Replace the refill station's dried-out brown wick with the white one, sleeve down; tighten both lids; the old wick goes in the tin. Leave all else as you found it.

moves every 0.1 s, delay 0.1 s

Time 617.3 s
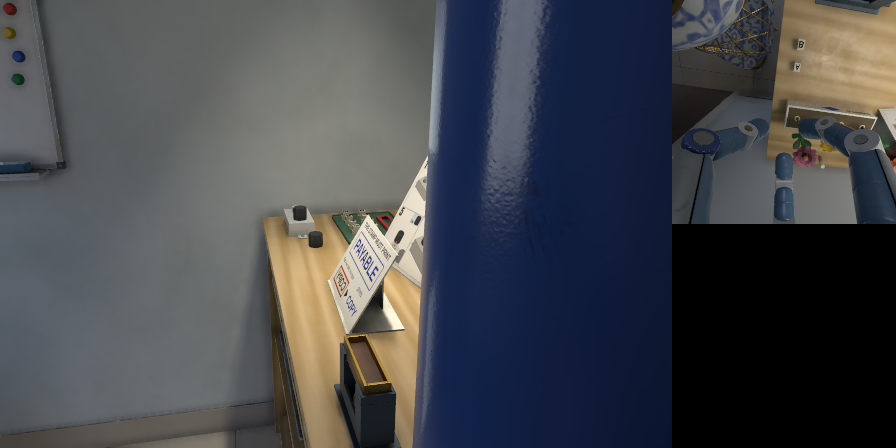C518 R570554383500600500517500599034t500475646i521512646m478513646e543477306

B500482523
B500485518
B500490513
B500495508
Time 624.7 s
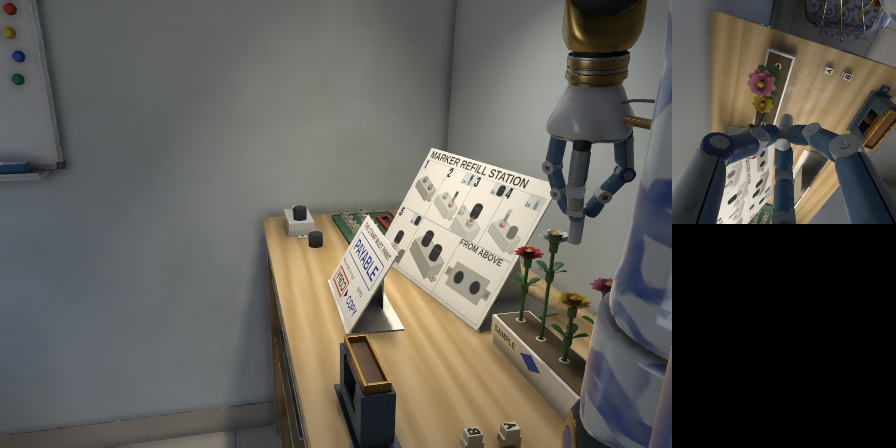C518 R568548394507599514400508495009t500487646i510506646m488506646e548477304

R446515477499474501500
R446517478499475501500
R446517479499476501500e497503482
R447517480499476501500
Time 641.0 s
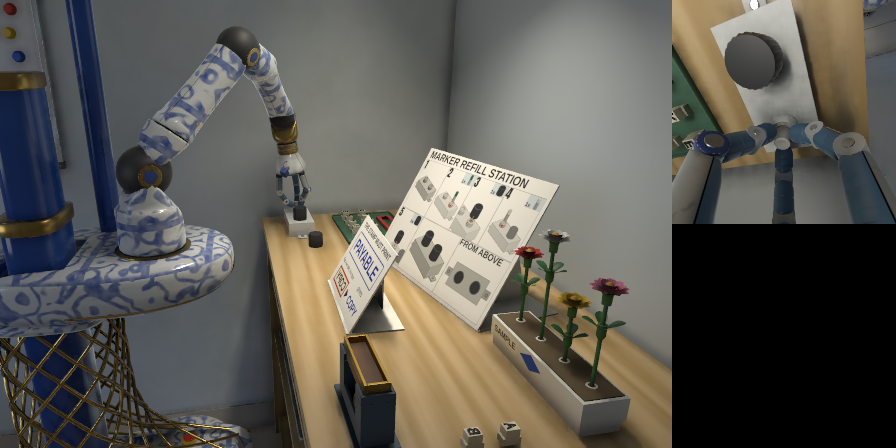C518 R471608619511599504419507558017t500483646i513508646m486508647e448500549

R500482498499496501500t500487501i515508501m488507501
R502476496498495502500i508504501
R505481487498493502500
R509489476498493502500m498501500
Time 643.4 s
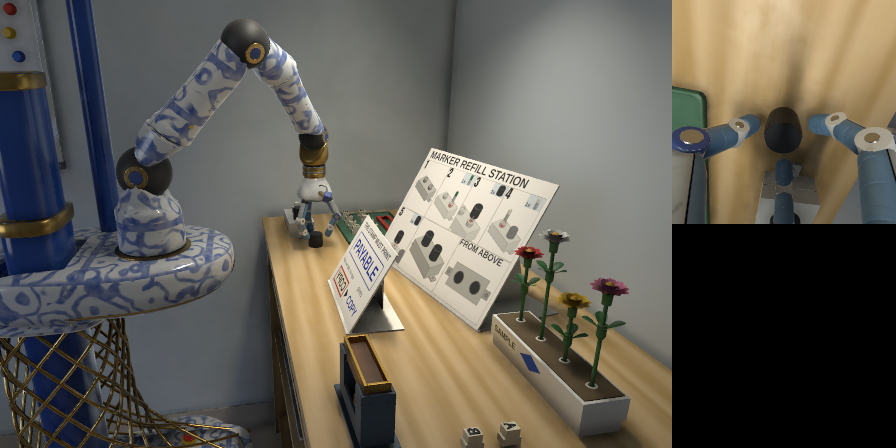C518 R487617574500600500401500513051t500466647i529517647m471517647e457499521

R500503500
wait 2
Rt500505500i496497500m505497500
hold
Rt500505500i496497500
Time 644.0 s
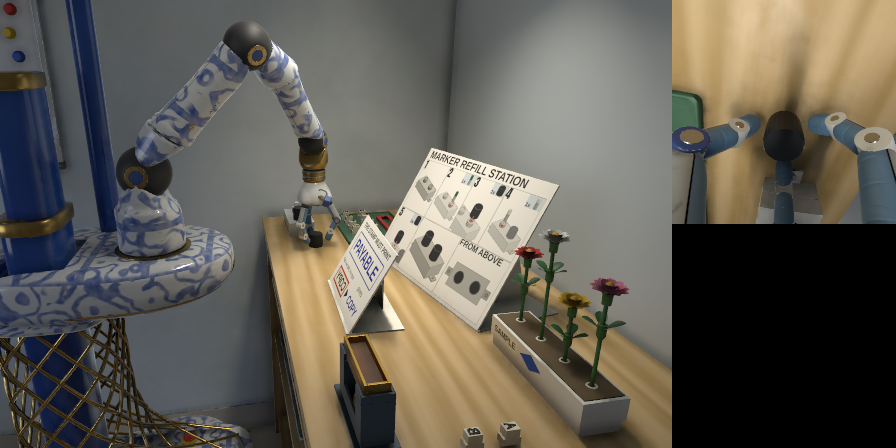C518 R487618574500600500401500513047t500469647i528516647m473516647e458499521

Rt500505500i495497500m505497500
Rt500505500i495498500m505497500
Rt500505500i495498500m505497500
Rt500502500i499500500m505497500
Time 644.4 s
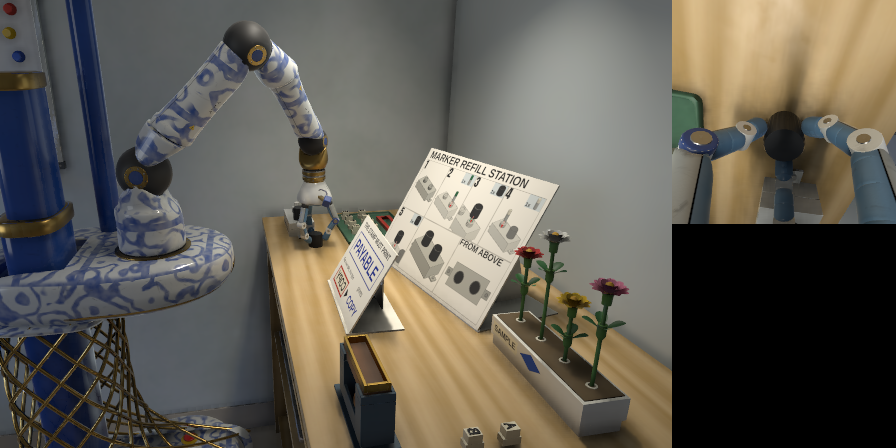C518 R487618574500600500401500513036t500474647i523513647m478513647e458499521

Rt500505498i493495497m507496497
Rt500512495i484490492m515491492
Rt500513494i482490491m517491491
R500495500500497500500t500512495i484491493m515492493
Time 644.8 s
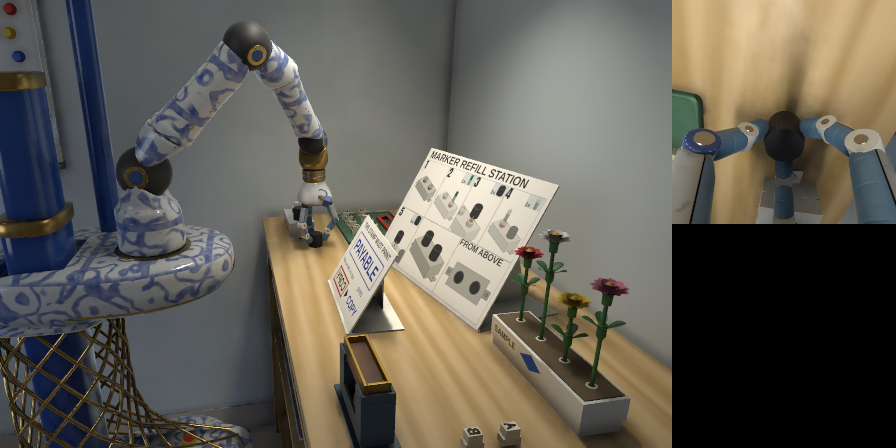C518 R487618574500600500401500513032t500476646i522512646m480511646e458499521

R500485500500491500500t500512495i484491493m514492493
R499472500500483500500t500512495i483490492m515491492
R499459499499475500500t500513495
R498455505499469500500t500514494i481489491m517490491
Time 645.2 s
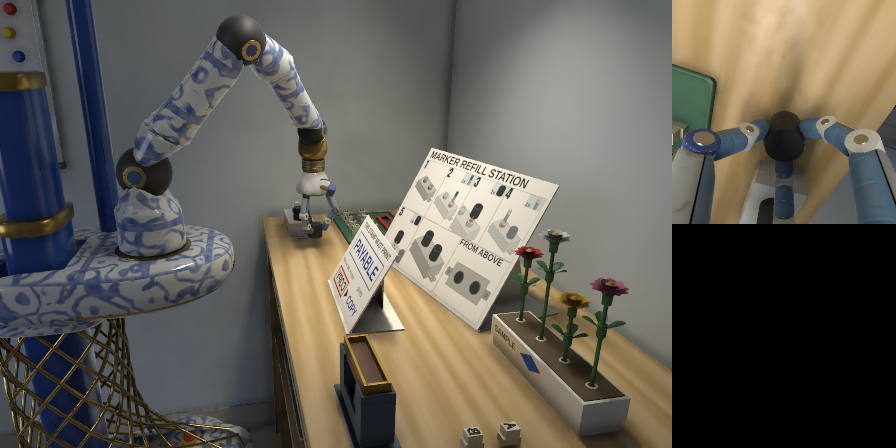C518 R487606574501600500401501488032t500476646i522512646m480511646e453495517

R495461515500466501500t500516493i479488489m519489489
R491472529500465501500t500517492i478487488m520488488
R486486543499464501500m520488489
R482495554499463500500
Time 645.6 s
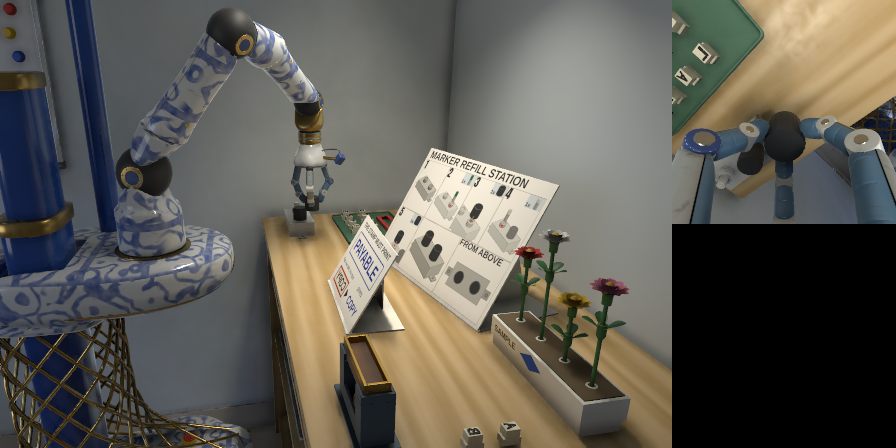C518 R484594583501600500416501445031t500476646i522512646m481511646e451494515

R481499557500463500500
R480500555500465500500
R482500551500468500500
R485500544501473500500
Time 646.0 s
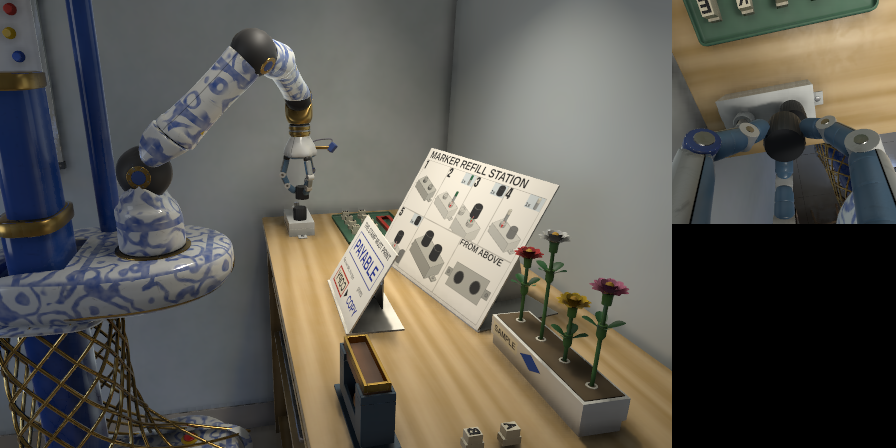C518 R475593607500600499457499410031t500476646i522512646m481511646e459502529

R489500531501480500500
R493500518501488500500
R497500508501495500500
hold
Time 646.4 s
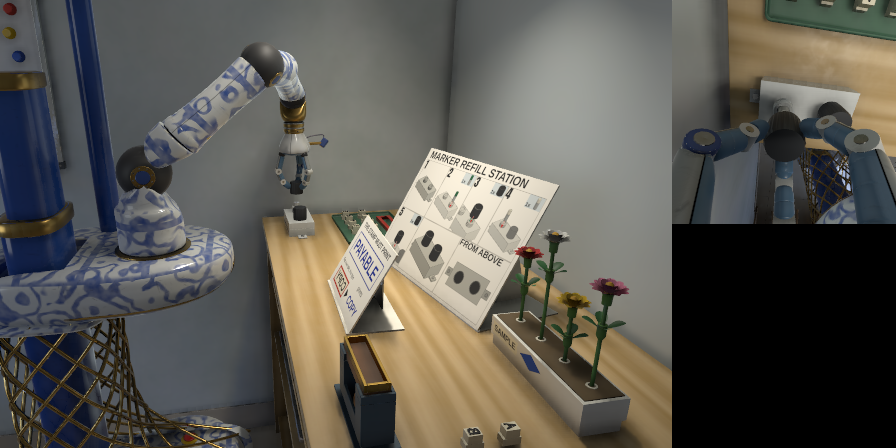C518 R471593619500600500482500402031t500476646i522512646m481511646e462509540

hold
hold
R500500499
R499501498
R499503498
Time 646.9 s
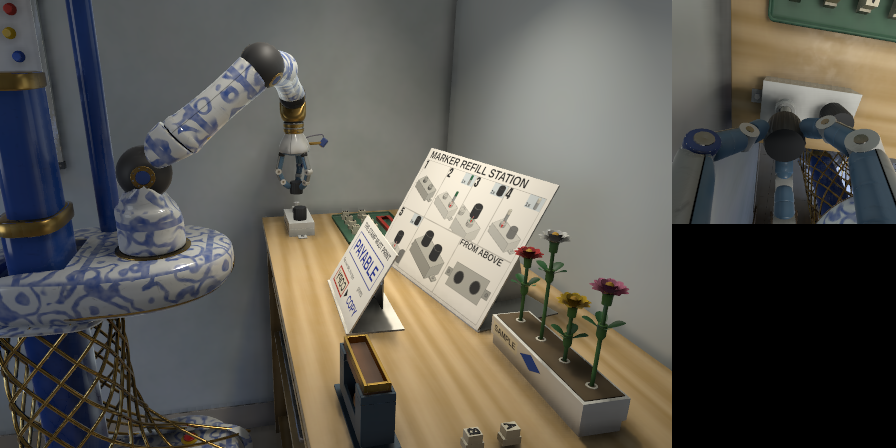C518 R471594619500600500482500402031t500476646i522512646m481511646e462509540

R500504499
R500505500
R500506500
R500506500
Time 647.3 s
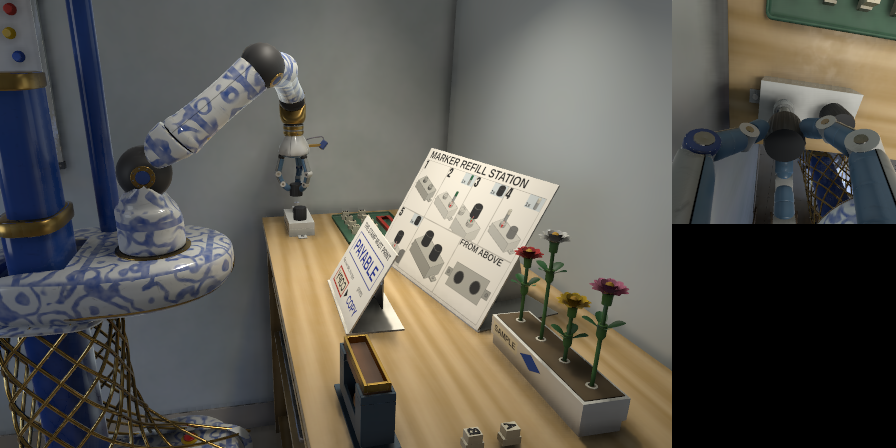C518 R471596618500600500482500402031t500476646i522512646m481511646e463509540

R500505500
R500505500
R500506500
R500506500
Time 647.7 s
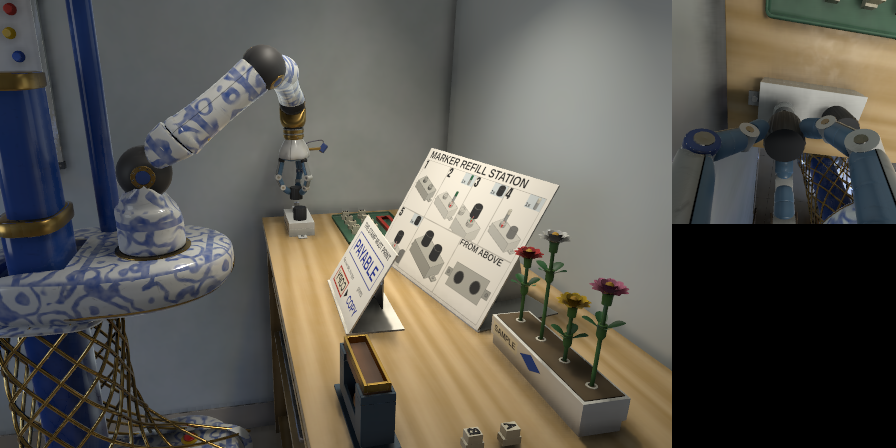C518 R471598618500600500482500402031t500476646i522512646m481511646e463510540

R500505500
R500505500
R500505499
R500505499
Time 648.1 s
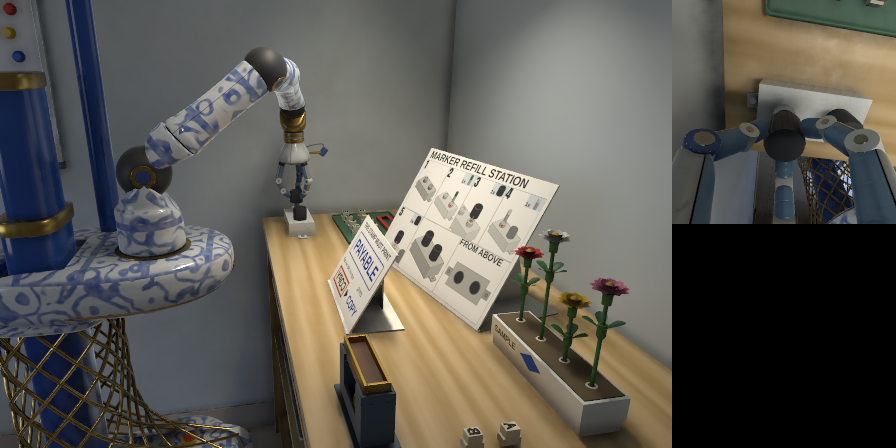C518 R471600618500600500482500402031t500476646i522512646m481511646e464511541

R500505500
R500506500
R500506500
R500505500e504505500
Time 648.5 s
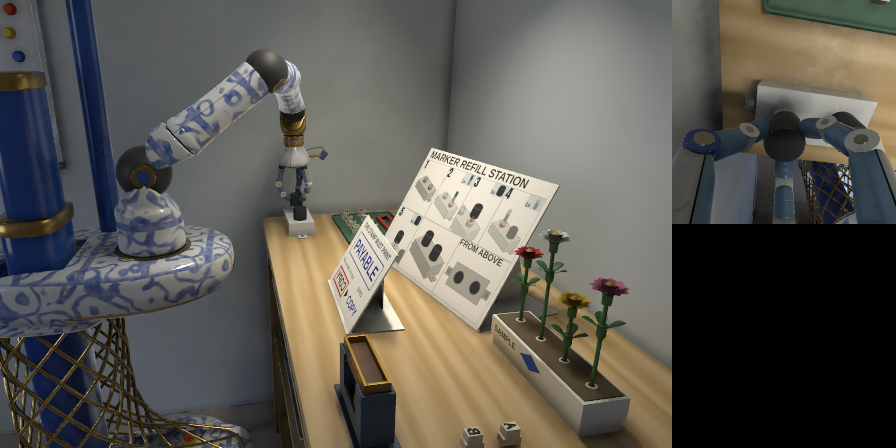C518 R471603618500600500482500402031t500476646i522512646m481511646e464512541

R500505500
R500506500m518488490
R500505500
R500505499
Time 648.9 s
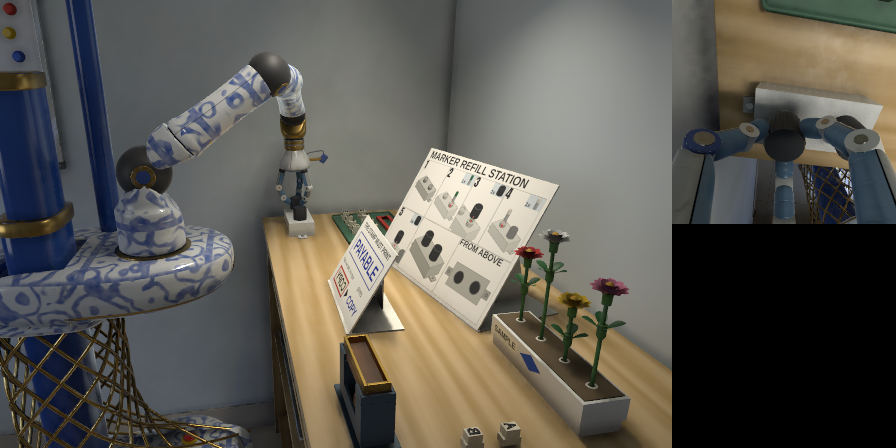C518 R471606618500600500482500402031t500476646i522512646m481511646e466514542

R500504499
R500499500
hold
hold
hold
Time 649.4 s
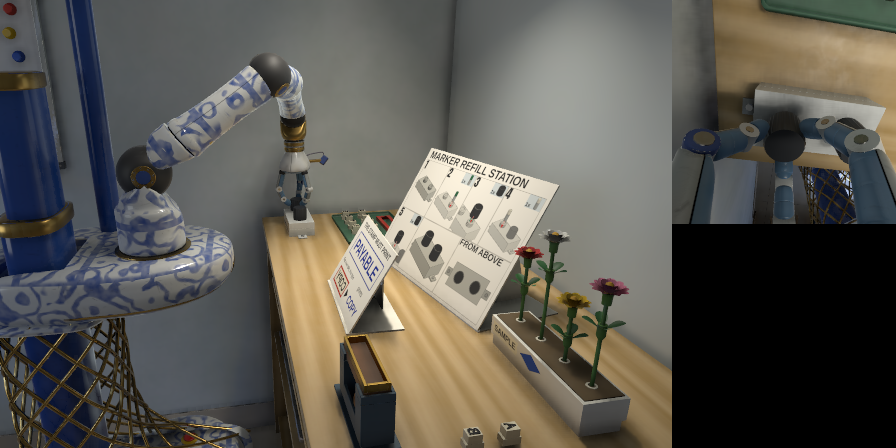C518 R471606618500600500482500402031t500476646i522512646m480511646e466514542

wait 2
R499500500500508500500
R499501500500517500500
R500501500500527500500
R500501500500537500500
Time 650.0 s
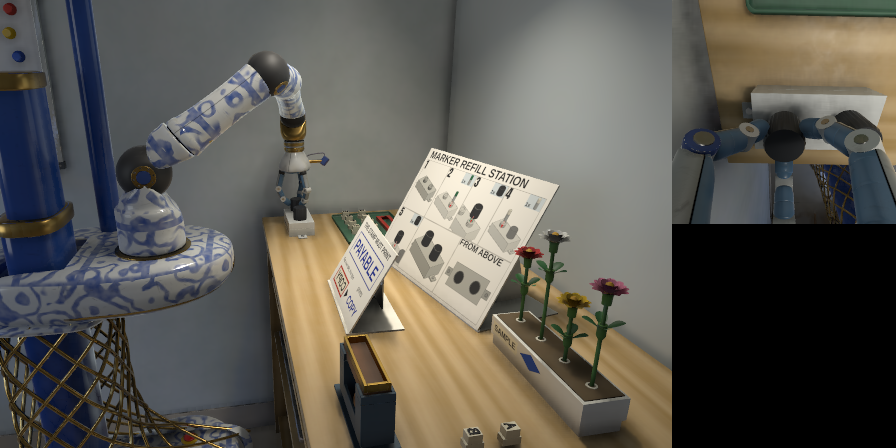C518 R471607618500600500459500409031t500476646i522512646m481511646e464512543

R499501499500546500500
R499501499500552500500
R500500499500555500500
R500501499500555500500
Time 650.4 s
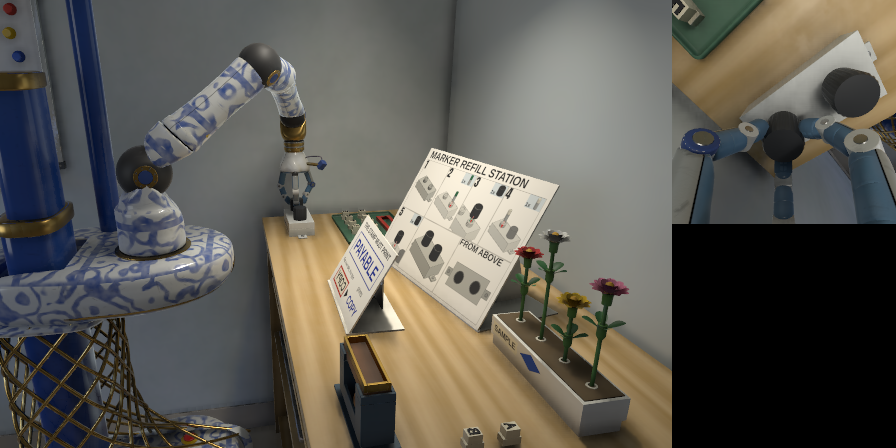C518 R471607618500600500408500462031t500475646i521512646m480511646e459508545

R500501499501555500500
R499500499501554500500
R499500499500554500500t501517493i480487489m520490490
R499500499500554500500
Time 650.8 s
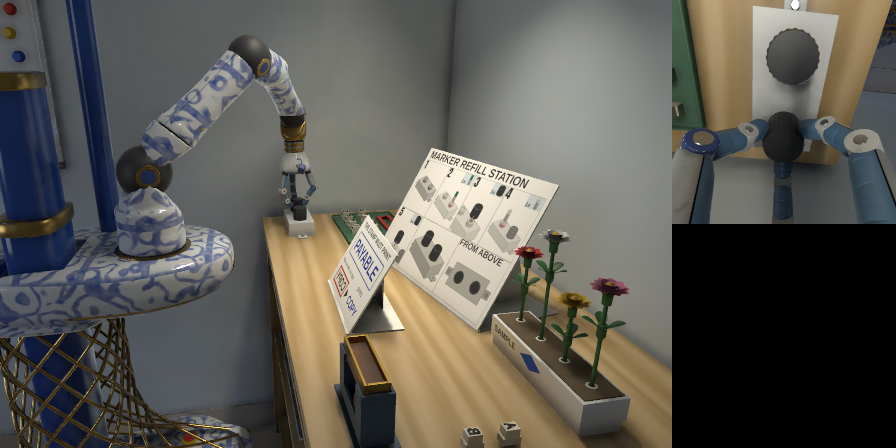C518 R471607619501600500409500542031t500476646i521512646m479510646e453504549

R499500499500554500500
R499500499500555501500
R499500499501555501500
R498500499501555500500
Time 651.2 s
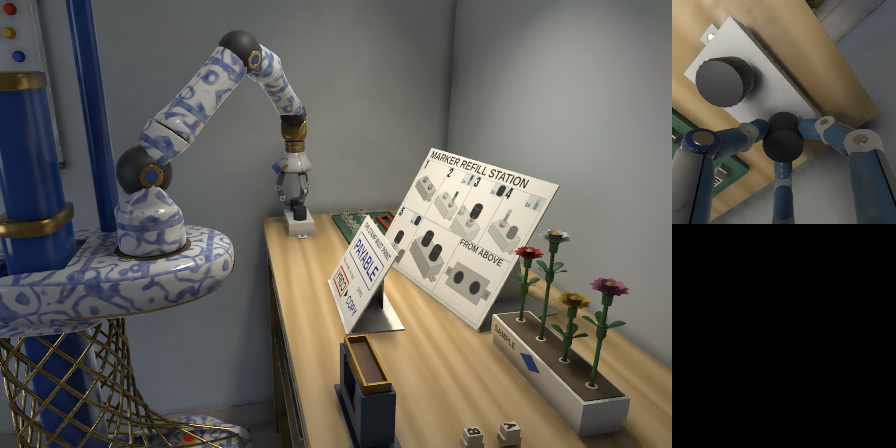C518 R471607618500600500470500595031t500476646i521512646m480511646e447501552

R498500499500555500500
R498500499500554500500
R498500499500554500500
R498500500501554500500
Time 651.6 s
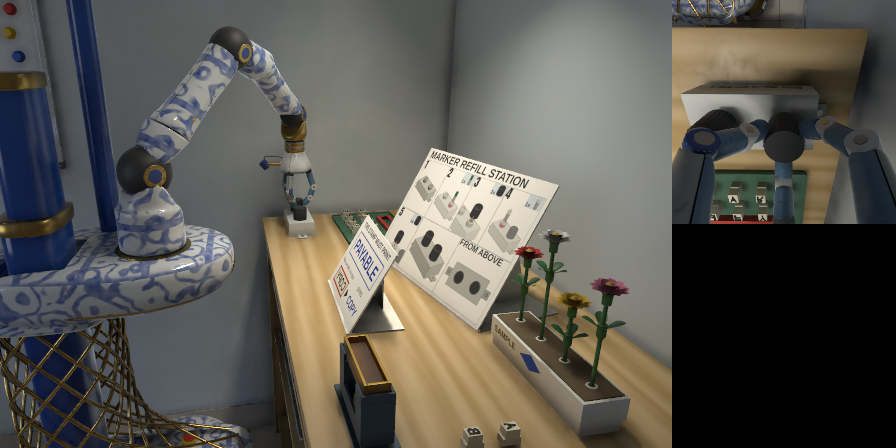C518 R471607618501600500550500587031t500477646i521512646m479512647e441500556

R498500500501554500500t501516493i480486489m521488489
R498500500501555500500
R499500500500555501500
R499500500500554501500
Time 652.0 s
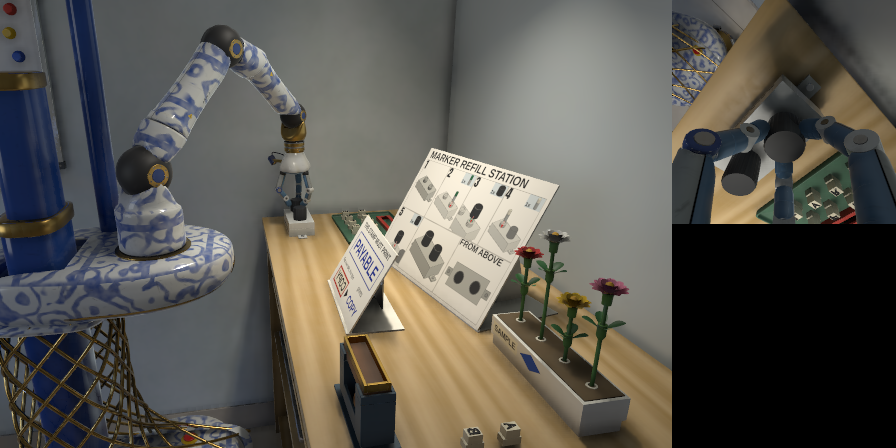C518 R471607618500600500598500522031t500477646i522512646m480512647e436499559

R498500500501554500500
R498500500501554499500
R499500500500554500500
R499500501500555500500
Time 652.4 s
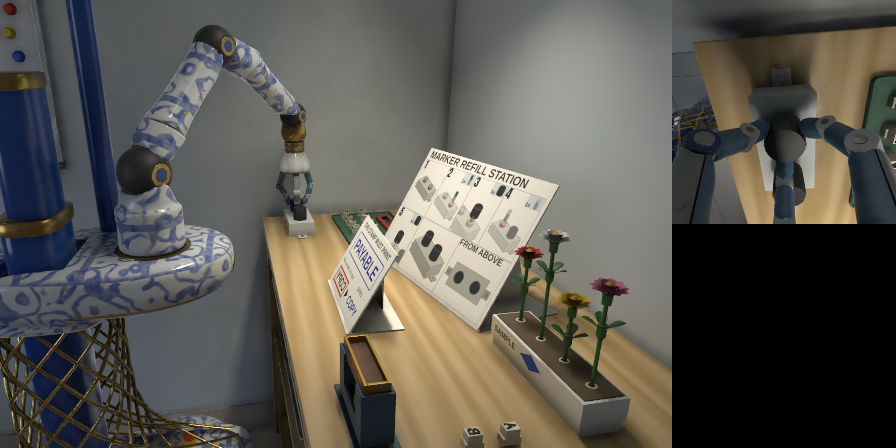C518 R471607618500600500583500444031t500477646i522512646m481512646e431499563

R499500501500555500500
R499500500501554500500
R499500500501554500500
R499500500500553500500
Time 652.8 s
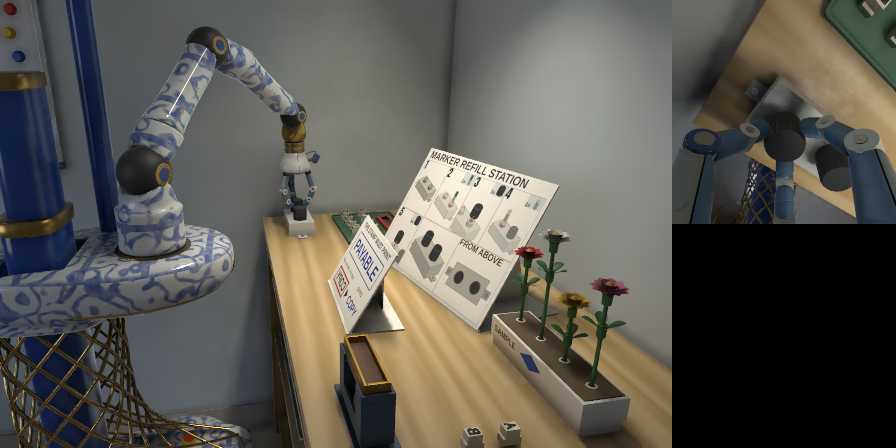C518 R471607618500600501514501401031t500476646i522512646m481512646e426500566

R499500500500546500500t501516493i478488488m519487489
R500500500500537500500
R500500500500526500500
R500500500500517500500
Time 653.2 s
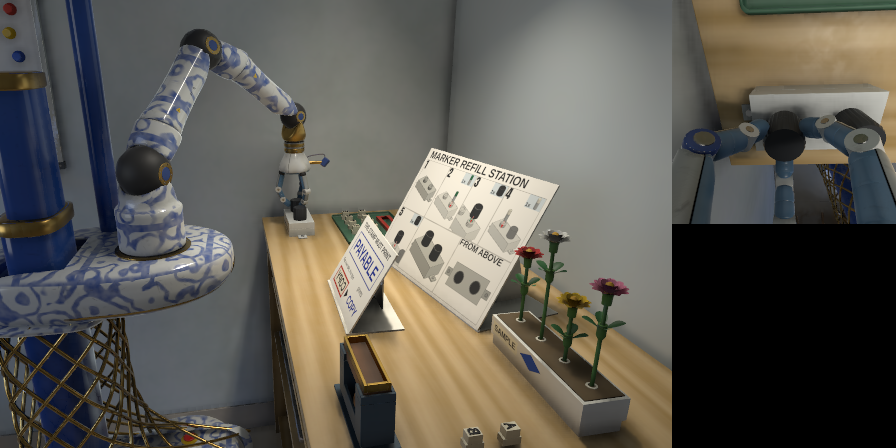C518 R471608618500600500458500409031t500476646i522512646m481511646e422501569

R499499500500508500500
hold
hold
R500500499500499500500t501513495i483491492m514490493
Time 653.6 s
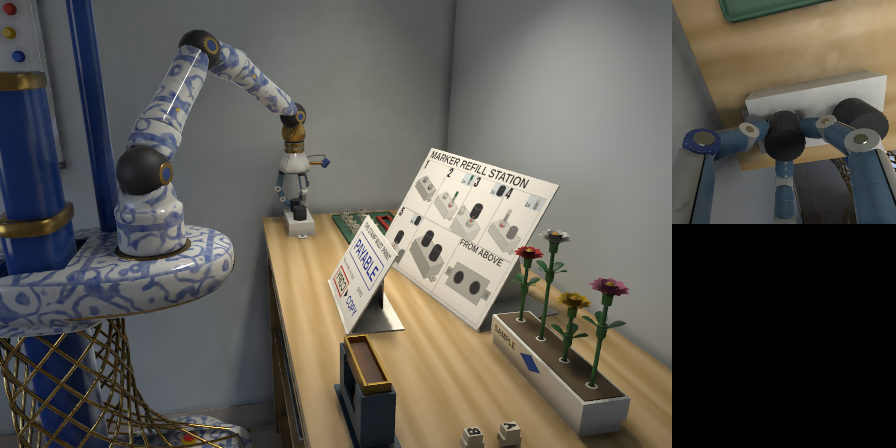C518 R471608618500600500451500413031t500476646i522512646m481511646e422501570

R500500499500498500500t500504499i494497498m505497498
R500499500500497500500t500499500i501500500m500501500
R500500500500497500500t500499500i501501500m499501500
R500500500500495500500t500499500i501501500m499501500
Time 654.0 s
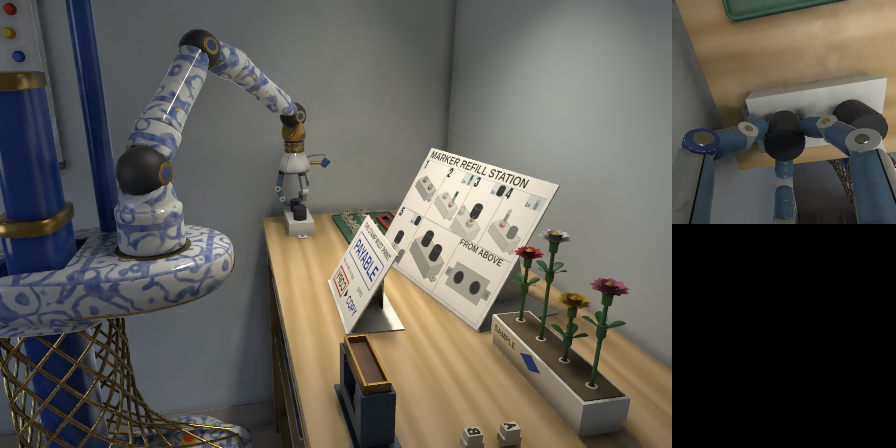C518 R471607618500600500454500411035t500474647i524513647m479512647e422501570

R500500500500490500500t500498500i502501500m498501500
R500500500500480500500t500496500i503501500m497502500
R500499499500469500500t500496499
R500499499500458500500t500498500i501501500m496502500
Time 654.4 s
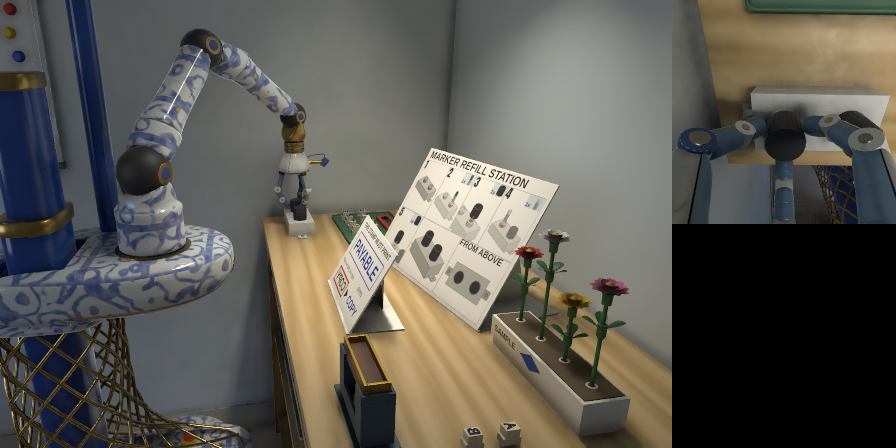C518 R471607618500600500482500402041t500471647i526514647m477514647e424500568

R500499500499450500500
R500499500499447500500
R500499500500446500500
R500499500500446500500
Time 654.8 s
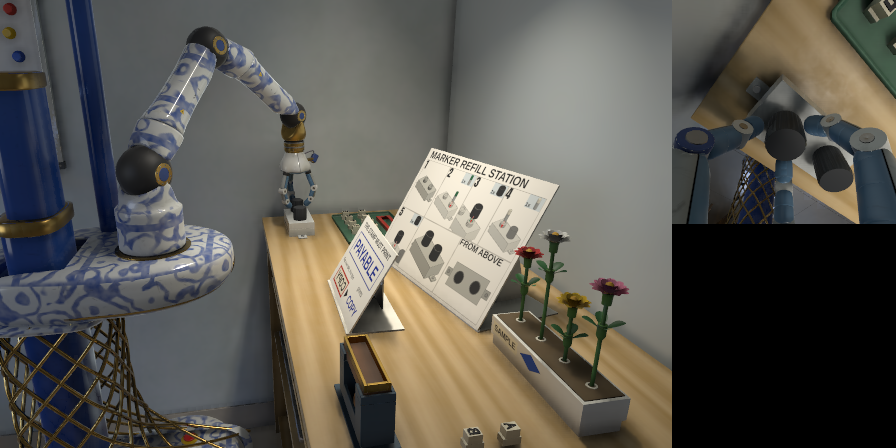C518 R471607618500600500549500413044t500470647i526515647m474515647e427500566

R500500500500446500500
R500500500500446500500
R500500500500446500500t500499500
R500499500499446500500
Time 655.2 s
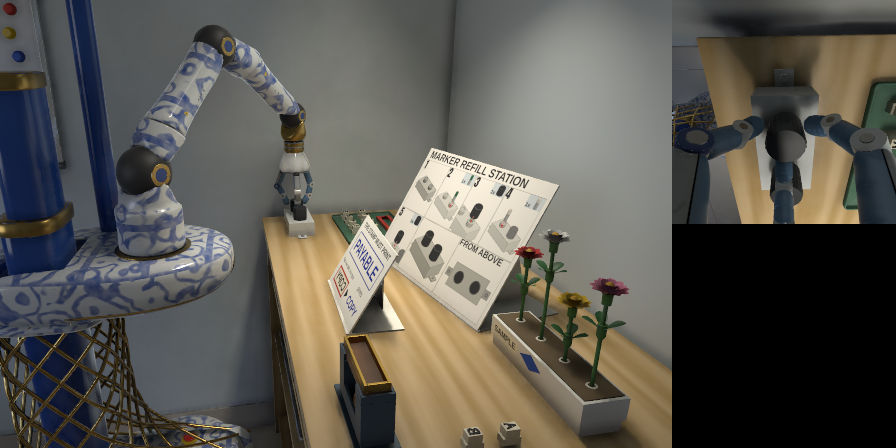C518 R471607618500600500599500486044t500470647i526515647m474515647e433499561

R501500499499446500500
R501500499500446500500
R500500500500446500500
R500500500499446500500
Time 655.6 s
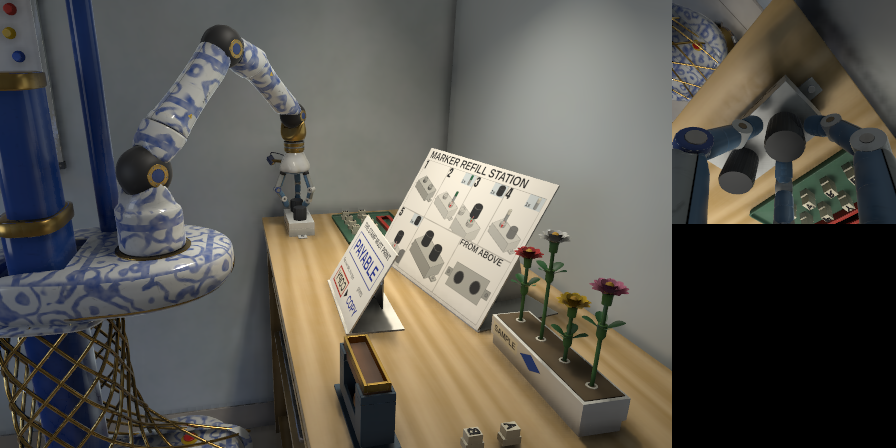C518 R471607618501600501583499555045t500469647i526515647m474515647e437499558

R500500500499447500500e516504491
R500500500499447500500
R500500500499446500500
R500500500499445501500
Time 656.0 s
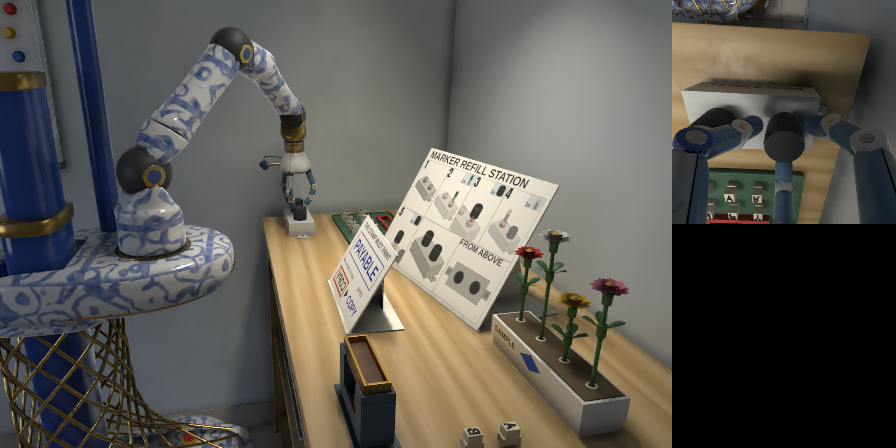C518 R471607618501600500506500600045t500469647i526515647m474515647e445501554

R500500500499446501500
R500500500500447500500
R500500500500446500500
R500500500500446500500
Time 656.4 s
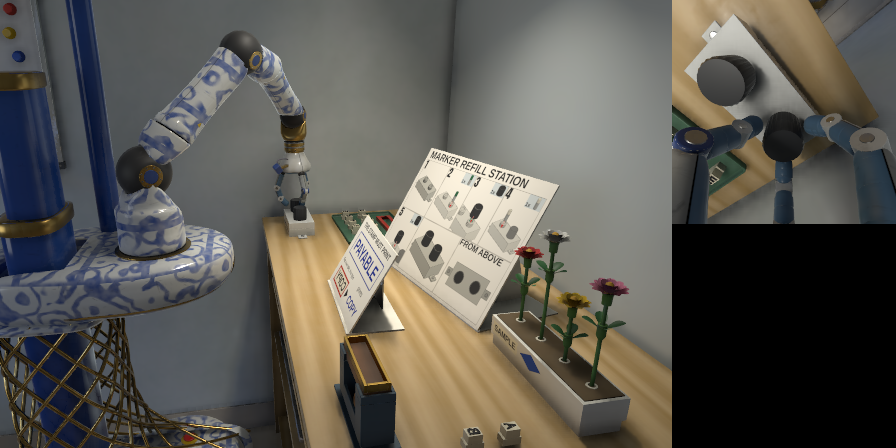C518 R471607618500600500431500572045t500469647i526515647m474515647e450503550

R500500500499446500500
R500500500499446500500
R500500500499446500500
R500500500500446500500
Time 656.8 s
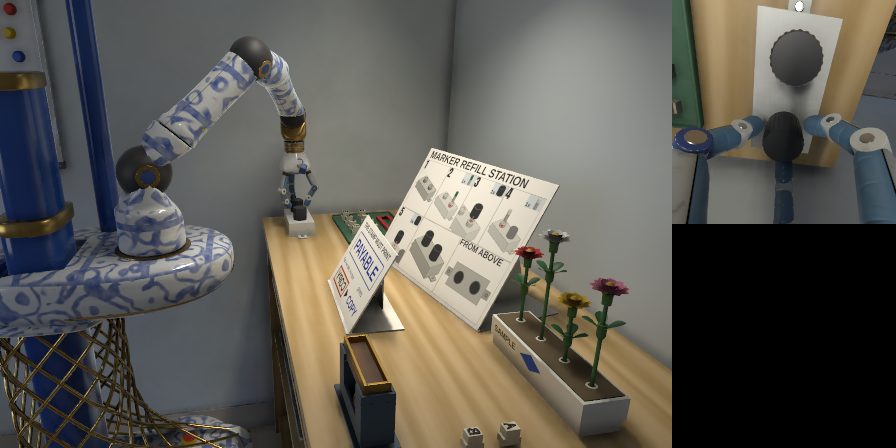C518 R471607619500600500400500499045t500469647i526515647m474515647e456506547

R500500500500446500500
R500500500500446500500
R500500500499447500500
R500500500499455500500
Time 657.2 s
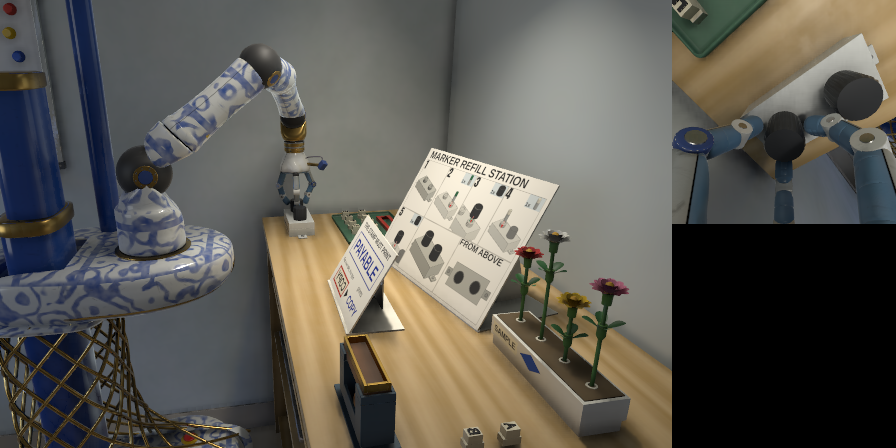C518 R471607619500600500433500426045t500469647i526515647m474515647e462511544

R500500499500465500500
R500500499500476500500
R500500500500486500500
R500500500500494500500
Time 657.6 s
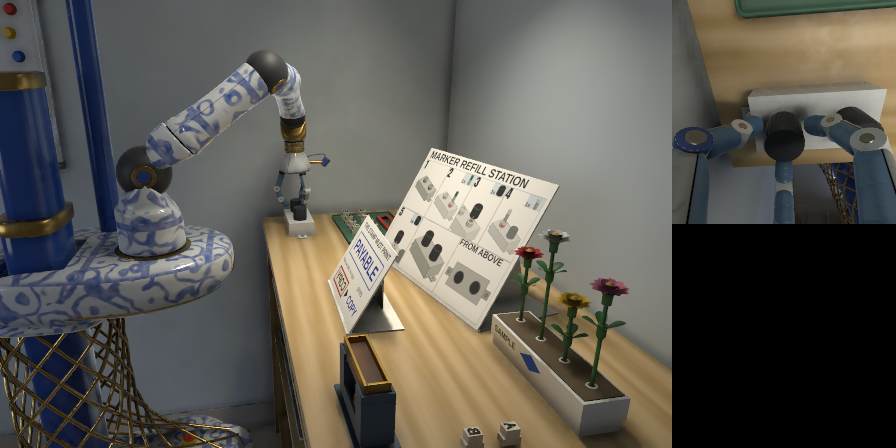C518 R471607618501600500466500406045t500469647i526515647m474515647e464513543

R500500500500498500500
hold
hold
R499500500500501500500t500505500i495498500m505497500
R499500500500502501500
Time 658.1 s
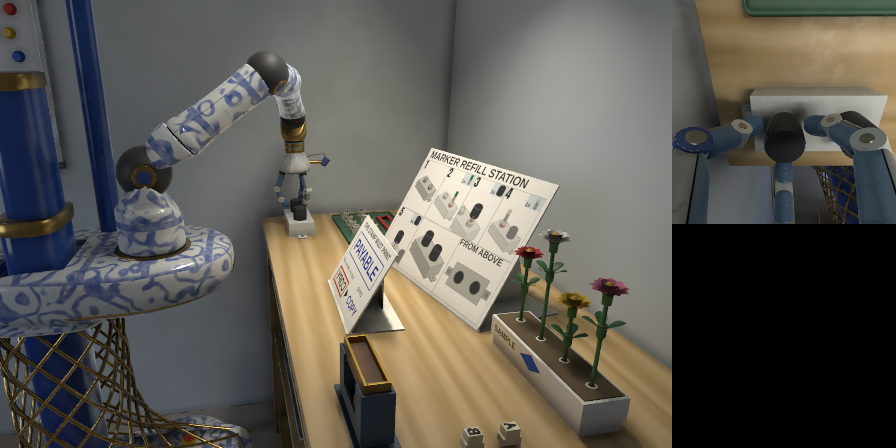C518 R471607618501600500468500405044t500469647i526515647m474515647e464513543

R500500500500503501500t500505500i495497500m505497500
R500500500500504500500t500505500i499499500m505497500
R500499500500505499500t500505500m501500500
R500499500500509500500t500503499i494497498m505497498
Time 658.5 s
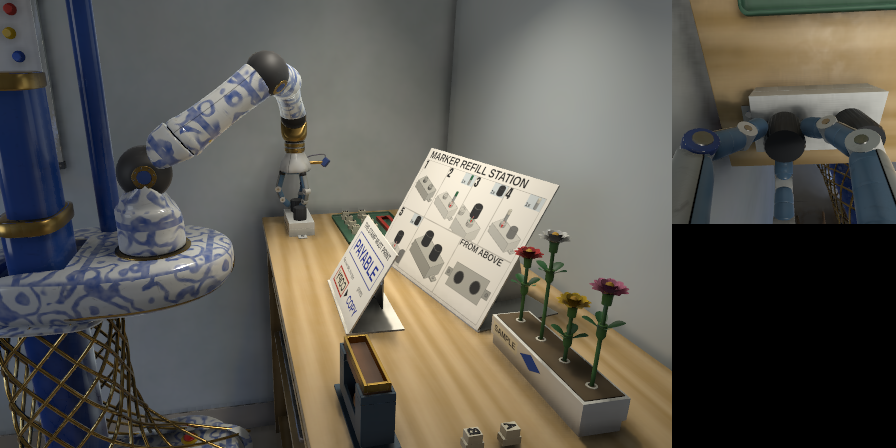C518 R471607619500600500463500407035t500475647i523513647m479512647e464513543

R500500499500519500500t500509496i485492494m512492494
R500500499500529500500t500512494i481490491m516490491
R500499500501541500500t500513494i482491491m517490491e493493503
R500499500501550500500t500515493i480490490m519490490
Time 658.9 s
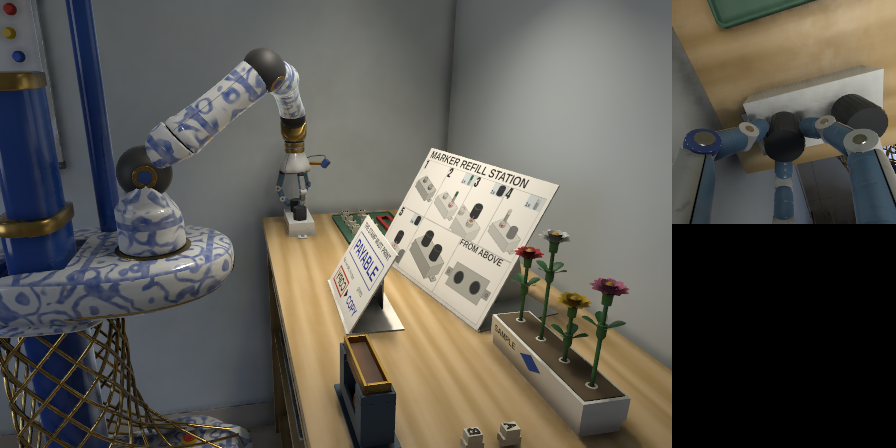C518 R471607618500600500434500425032t500476646i522512647m480511646e462510544

R500499500500554500500t500516493i478489489m520489489
R500499500500554500500t500517492i477489488m522488488
R500499500501555500500
R499499499501554500500
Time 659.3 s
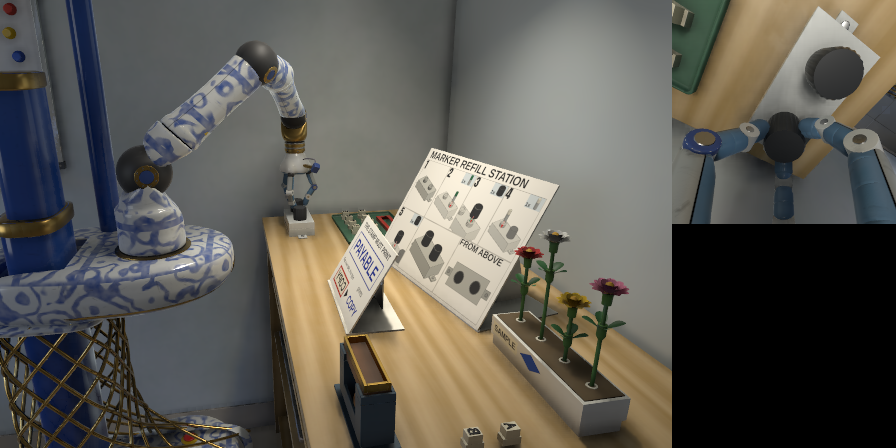C518 R471608619500600500400500497031t500476646i521512646m480511646e456506547

R499499499500554500500
R499498500500554500500
R499498500500554500500
R499498500500554500500
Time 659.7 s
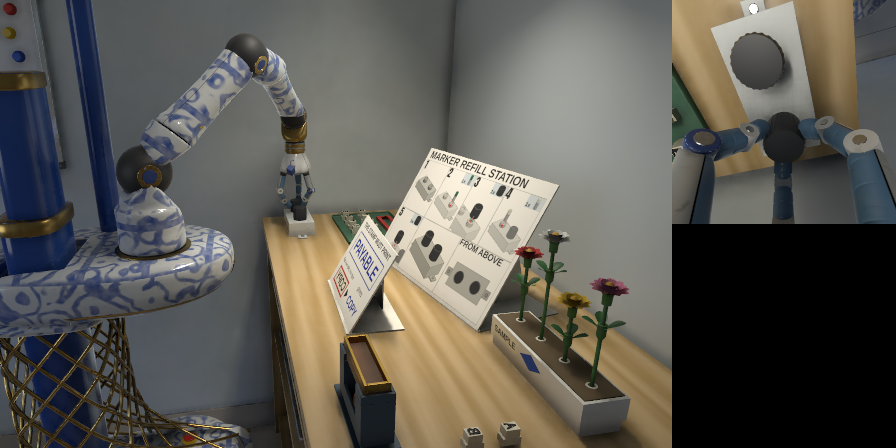C518 R471608618500600500423500564031t500476646i521512646m479511646e451504550

R499499500500554500500
R499498500501555500500
R499498500501555500500
R499498500500555500500
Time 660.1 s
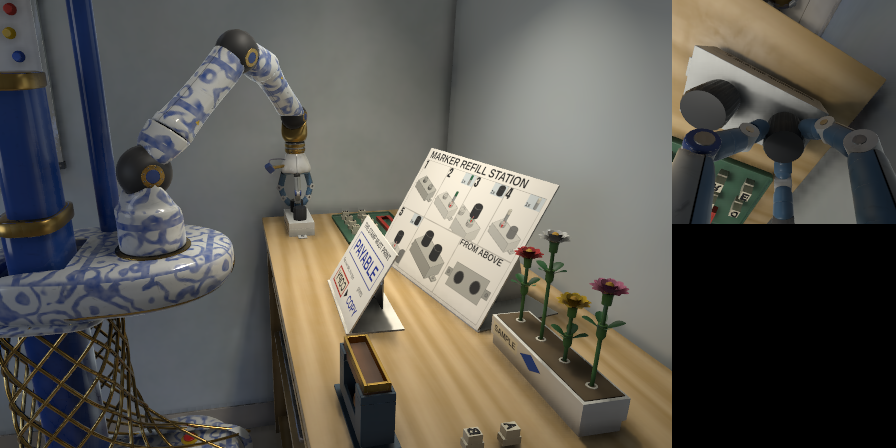C518 R471608618500600500505500600031t500476646i521512646m479511646e444501554

R499498500500554500500
R499498500500554500500i478488489m523490488
R499498500500554500500
R499498501500554500500
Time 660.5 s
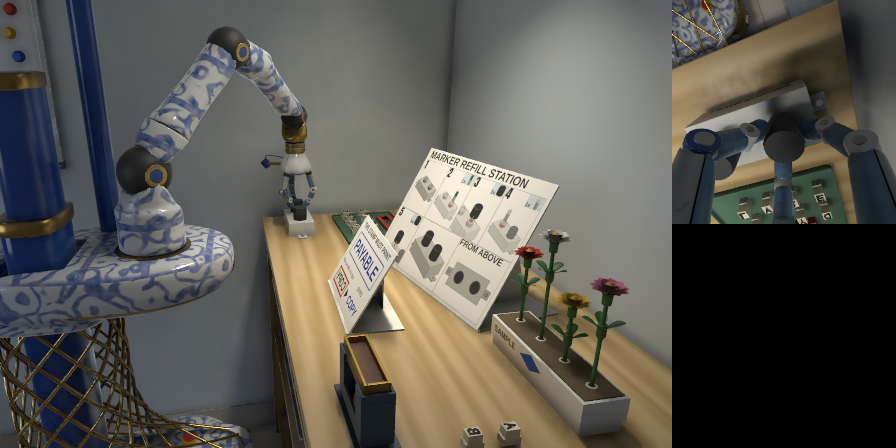C518 R471608618500600500577500564031t500477646i521512646m479512646e439500558

R499498501501554499500
R500498501501554499500
R500498501500555500500
R500498501500555500500
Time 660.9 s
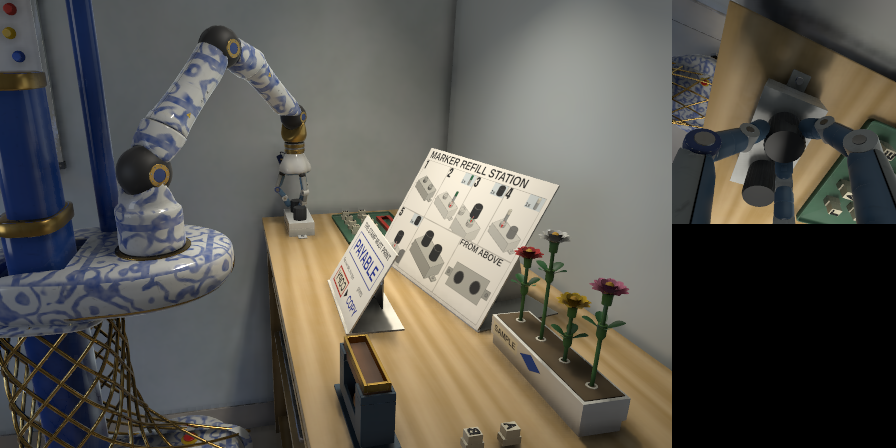C518 R471608618500600500599500487031t500477646i521512647m480512646e434500562

R500498500501555500500
R500498500501552500500
R500498500500542500500
R500498500500532500500
